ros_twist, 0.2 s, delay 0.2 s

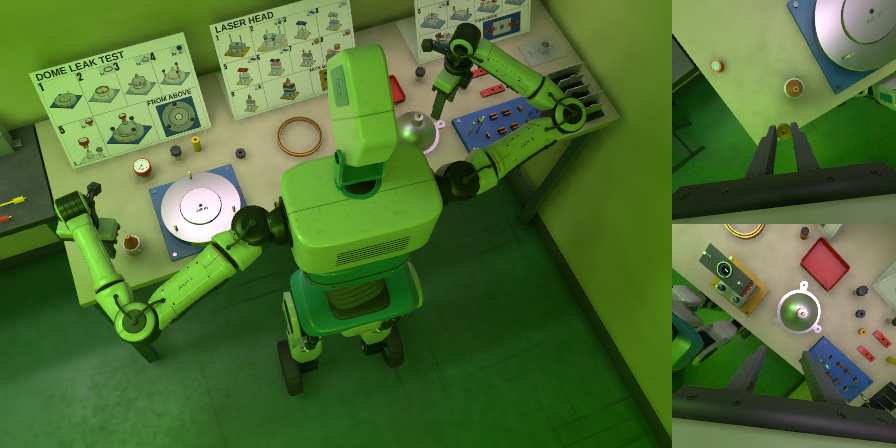R 329 -334 1112, 0 0 -100, 63 -78 0, 62. L 196 610 981, 0 0 -100, -31 -95 -1, 25. Base. Camera -540 285 2506, 39 -16 -91, -28 -96 5

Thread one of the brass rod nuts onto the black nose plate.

right_twist: {linear: {x: 0.000, y: 0.000, z: 0.000}, angular: {x: 0.00, y: 0.00, z: 0.00}}
right_gripper: {position: 0.062}
left_twist: {linear: {x: 0.072, y: -0.229, z: 0.019}, angular: {x: 0.01, y: -0.03, z: 0.56}}
left_gripper: {position: 0.013}
cmd_vel: {linear: {x: 0.000, y: 0.000}, angular: {z: 0.00}}
